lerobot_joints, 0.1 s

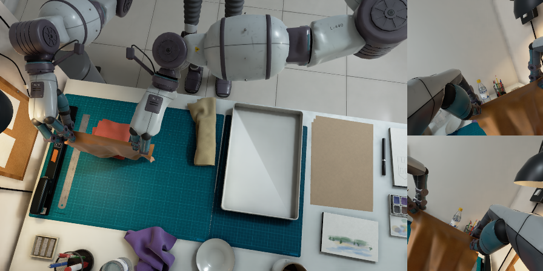R joints 30 15 10 113 31 -69 -2, 740 -307 264, 41 21 -89, 91 3 42, 0, tips 21 47 154, 31 63 155, 6 60 154. L joints 95 26 -99 109 13 -71 103, 743 -107 280, 41 -21 -89, -91 1 -42, 0, tips 23 -47 154, 31 -63 155, 6 -59 154. Torso joints 528. Base. Camera 924 78 1038, -29 -3 -96, -14 99 1
{"right_j1.pos": 30.4, "right_j2.pos": 14.8, "right_j3.pos": 10.5, "right_j4.pos": 113.2, "right_j5.pos": 30.7, "right_j6.pos": -68.7, "right_j7.pos": -2.0, "right_grip.pos": 0, "right_thumb_x.pos": 21.2, "right_thumb_y.pos": 47.5, "right_thumb_z.pos": 154.0, "right_index_x.pos": 30.5, "right_index_y.pos": 63.3, "right_index_z.pos": 155.1, "right_middle_x.pos": 5.8, "right_middle_y.pos": 60.2, "right_middle_z.pos": 154.1, "left_j1.pos": 95.3, "left_j2.pos": 26.0, "left_j3.pos": -98.7, "left_j4.pos": 108.7, "left_j5.pos": 12.7, "left_j6.pos": -71.2, "left_j7.pos": 103.0, "left_grip.pos": 0, "left_thumb_x.pos": 23.3, "left_thumb_y.pos": -46.7, "left_thumb_z.pos": 154.3, "left_index_x.pos": 30.7, "left_index_y.pos": -62.6, "left_index_z.pos": 154.9, "left_middle_x.pos": 6.0, "left_middle_y.pos": -58.8, "left_middle_z.pos": 153.9, "t1.pos": 528.3, "forward.pos": 0.0, "left.pos": 0.0, "turn_left.pos": 0.0}

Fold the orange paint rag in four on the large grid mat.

{"right_j1.pos": 30.7, "right_j2.pos": 14.9, "right_j3.pos": 10.3, "right_j4.pos": 112.6, "right_j5.pos": 30.8, "right_j6.pos": -69.1, "right_j7.pos": -1.9, "right_grip.pos": 0, "right_thumb_x.pos": 22.6, "right_thumb_y.pos": 65.8, "right_thumb_z.pos": 147.8, "right_index_x.pos": 29.2, "right_index_y.pos": 51.0, "right_index_z.pos": 150.6, "right_middle_x.pos": 5.8, "right_middle_y.pos": 56.2, "right_middle_z.pos": 152.4, "left_j1.pos": 95.2, "left_j2.pos": 26.1, "left_j3.pos": -98.5, "left_j4.pos": 108.2, "left_j5.pos": 13.3, "left_j6.pos": -70.7, "left_j7.pos": 102.7, "left_grip.pos": 0, "left_thumb_x.pos": 22.6, "left_thumb_y.pos": -62.8, "left_thumb_z.pos": 148.6, "left_index_x.pos": 29.3, "left_index_y.pos": -52.7, "left_index_z.pos": 151.6, "left_middle_x.pos": 6.2, "left_middle_y.pos": -56.5, "left_middle_z.pos": 152.7, "t1.pos": 528.3, "forward.pos": 0.1, "left.pos": 0.1, "turn_left.pos": 0.0}
